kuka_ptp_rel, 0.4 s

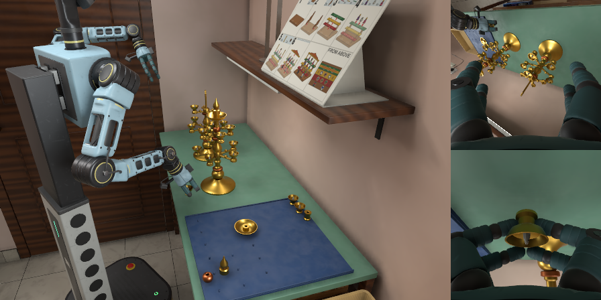R joints -40 12 -8 121 -16 -57 -47, 305 -264 38, 45 -18 -87, 37 93 -1, 14, tips 19 -15 109, 19 16 109, -19 9 106, -19 -9 106. L joints 116 66 -111 102 132 -72 -95, 460 201 420, -2 -59 -81, 56 66 -50, 112, tips 19 66 131, 19 -66 131, -19 -66 131, -19 66 131. Torso joints 850. Base. Camera -369 -1130 782, 63 63 -45, 71 -71 -1

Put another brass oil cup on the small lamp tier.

R: PTP_REL {A1 12.97, A2 -0.79, A3 -10.59, A4 -6.54, A5 3.88, A6 -4.55, A7 -10.78}
R: GRIP(0.4)
L: PTP_REL {A1 -0.02, A2 0.12, A3 -0.03, A4 0.15, A5 -0.07, A6 0.08, A7 -0.01}
